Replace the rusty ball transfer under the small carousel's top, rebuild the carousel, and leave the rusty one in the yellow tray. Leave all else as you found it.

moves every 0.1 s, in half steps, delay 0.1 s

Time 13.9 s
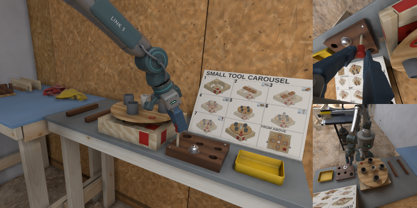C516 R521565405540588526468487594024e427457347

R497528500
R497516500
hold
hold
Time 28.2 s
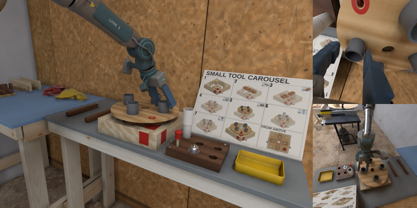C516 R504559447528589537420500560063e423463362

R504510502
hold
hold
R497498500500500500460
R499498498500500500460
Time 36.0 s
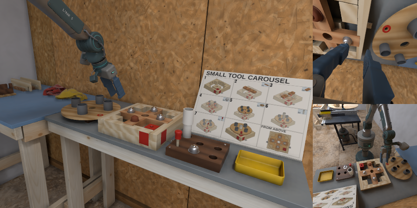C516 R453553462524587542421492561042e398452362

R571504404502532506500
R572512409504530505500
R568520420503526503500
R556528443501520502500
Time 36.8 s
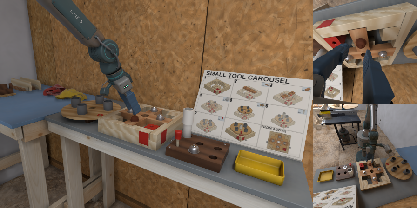C516 R476560437531587537444485581042e406449353

hold
hold
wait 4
R497496500
hold
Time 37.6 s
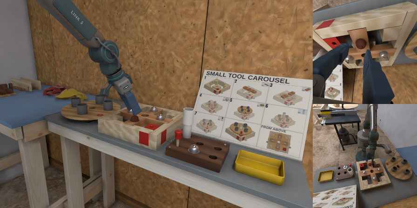C516 R476561437532587537444485582042e406449353

hold
hold
R504514507
R509532514499498498500
R514542517
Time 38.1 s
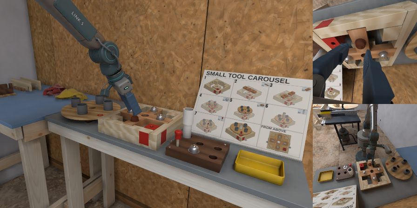C516 R476563439532587537444486582042e406450354

R514536514
R511524507
R507512502
R502504499
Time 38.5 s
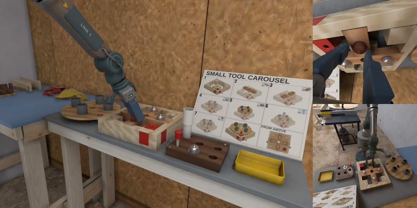C516 R479570441532587537443486581042e410454359

hold
hold
R499496498500500500460
R499496498500500500460
R499496498500500500460
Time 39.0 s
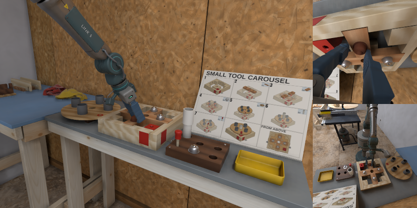C516 R479570441532587537443486581041e411455360

R499498498
R499498498500500500473
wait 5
R499478498
R502458499
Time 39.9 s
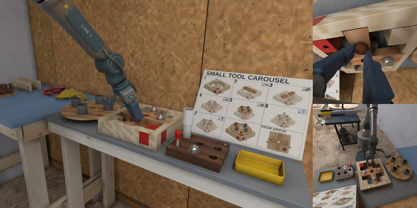C516 R479570441532587537443486581027e411455360

R510444494
R526444484
R552444469
R578450456
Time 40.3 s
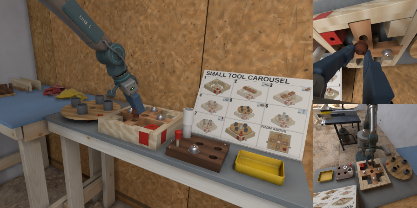C516 R482561440532587537443486581027e409452356

R593458449
R597466445
R597470445
R597474445
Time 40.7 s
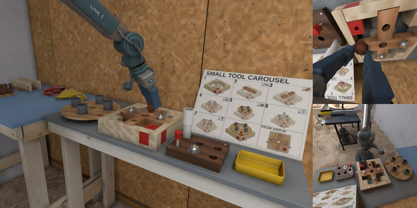C516 R499553430531587537443486581027e415452350

R599480444499502498500
R599484444
R599488444
R599490444
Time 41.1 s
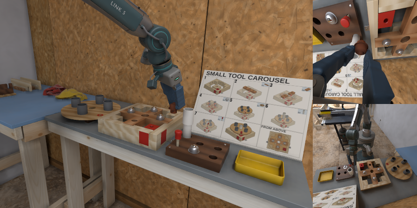C516 R519549419531588537443486581027e425456347

R599494444
R597498445
R597502445
R597506445
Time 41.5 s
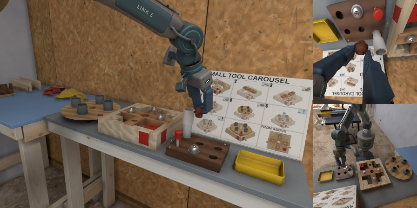C516 R543548406531588537443486581027e441467343

R597512445
R596520446
R594532447
R588544450
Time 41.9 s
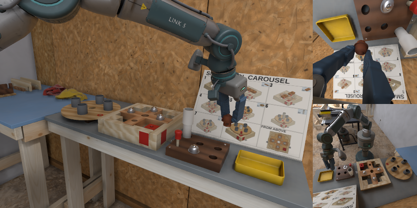C516 R560551396531588537443486581027e451478341

R575558458
R558566467
R536562478
R515548487
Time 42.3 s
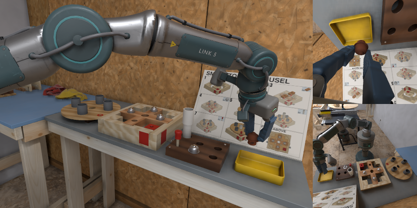C516 R577563387531588537443486581027e464499338

R502528496
R497514497500500500500
hold
R496498498
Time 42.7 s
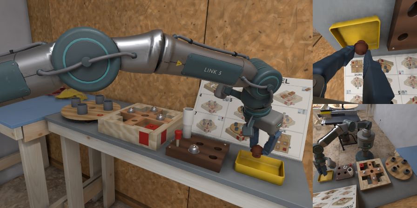C516 R579571385531587537443486581027e467506338

hold
hold
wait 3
R494496499
R493496501
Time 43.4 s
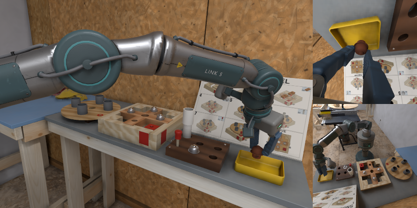C516 R579571385531587537443486581027e467506338

hold
hold
hold
R495512497
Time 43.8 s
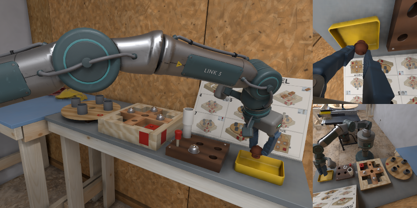C516 R579571386531587537443486581027e467505338

R495528497503500500500
R496538498
R496534498
R494522499
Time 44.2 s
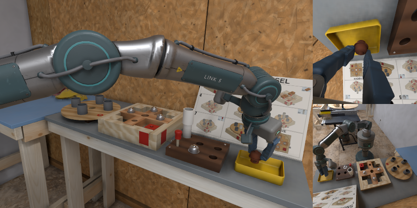C516 R579577385531587538443484581027e467507338

R494510499
hold
R496498498
hold
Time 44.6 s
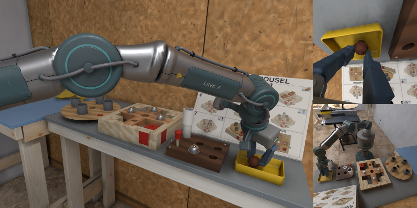C516 R579580385531587538443485581027e467507338

hold
R497496500500500500511
hold
hold
hold
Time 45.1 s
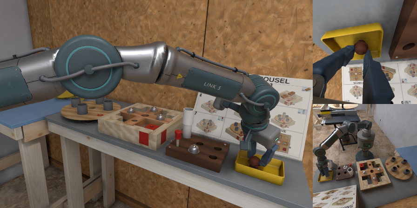C516 R579580385531587538443485581038e468508338

hold
hold
R493480501
R491462502
R483446504499504498500
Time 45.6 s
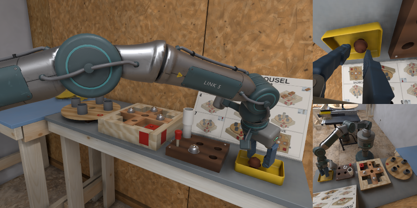C516 R579578386531587538443485581038e467507338

R471446503499508498504
R444448508500512500500
R417456510500518500500
R395466512498522501500
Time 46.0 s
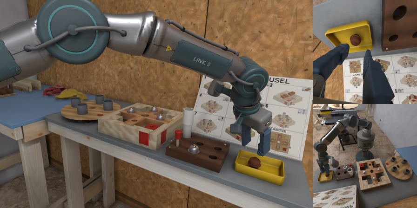C516 R569567387534587535450485585042e458486339

R388474513498526501500
R387484514498526501500
R385490515497526503500
R389498517497524503500
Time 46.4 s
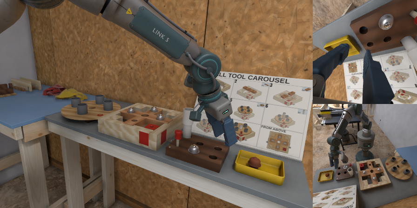C516 R549564390540587529465485593042e445470340

R399506516498522501500
R425514516500516503500
R449520514500510503500
R476518509500506503500
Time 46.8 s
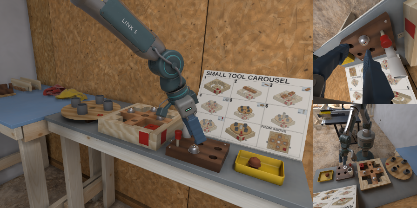C516 R531567394542588522479486597042e431459343

R491512505
R498502501
R497500500500500500500
R497496500
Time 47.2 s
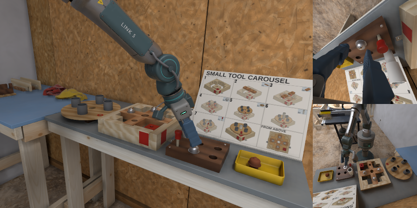C516 R530569394542588521481486597042e432460344

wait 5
R499498498
hold
hold
hold
R507512505
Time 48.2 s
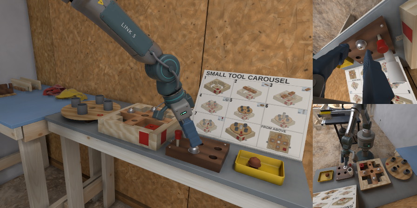C516 R530569394542588521481486597042e432460344

R518530509
R522542510
R520536509
R511524504
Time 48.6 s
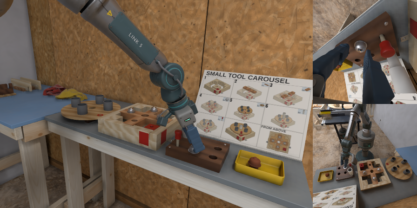C516 R534576396542589521481486597042e436464346

R506512501
hold
R499498498
R497498500500502500460
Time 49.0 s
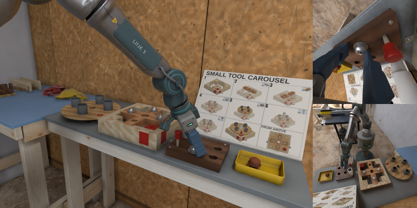C516 R536578396542588521481486597042e439467347

R497498500500502500460
R497498500500500500461
hold
hold
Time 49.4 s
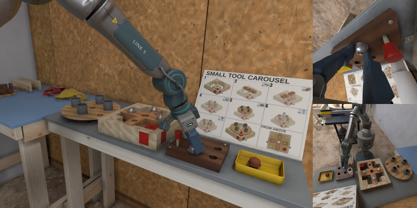C516 R536579397542588521481486597027e439467347

hold
R497478500
R496454501
R490424506499496498500
R477408514499492498500
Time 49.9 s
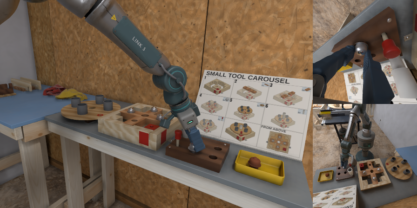C516 R535573397542588521481486597027e435464346

R456406532500488500500
R436416548500486500500
R422434560500484500500
R413450565500484500500
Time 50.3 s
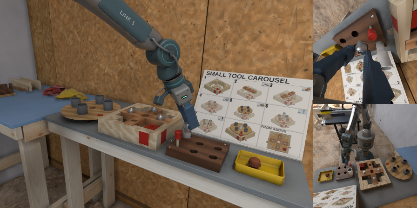C516 R528558403541588523474487596027e427457345

R409464568501482502500
R406474571501482502500
R404484572501482502500
R402494574500482500500
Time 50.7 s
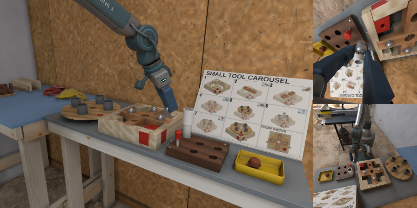C516 R510550417538588528463486592027e417451347

R404506572500482500500
R406516571501484502500
R412532563501484502500
R422544557501486502500
